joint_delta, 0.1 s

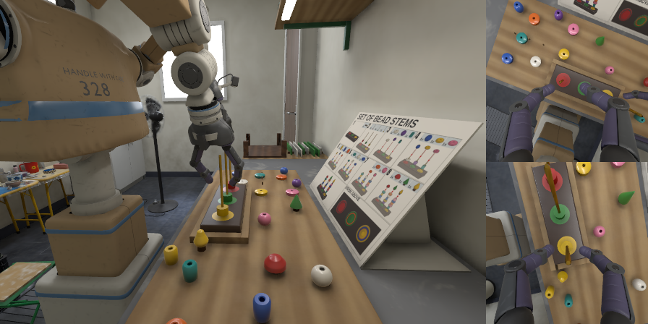R joints 108 24 -116 111 -47 4 -168, 382 -96 135, 8 34 -94, 97 -26 -1, 40, tips 0 -29 146, 0 28 147. L joints 128 -11 -112 103 -70 14 -47, 381 57 217, 33 14 -93, 40 -92 0, 40, tips 0 29 146, 0 -28 147. Torso joints 512. Base. Camera 465 -577 300, -6 97 -25, 100 6 -2

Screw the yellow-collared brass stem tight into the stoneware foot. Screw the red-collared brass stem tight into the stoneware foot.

R438493471476537445461499t500500500i500500500 L461498474506494475560501t500501500i500499500 B500500500
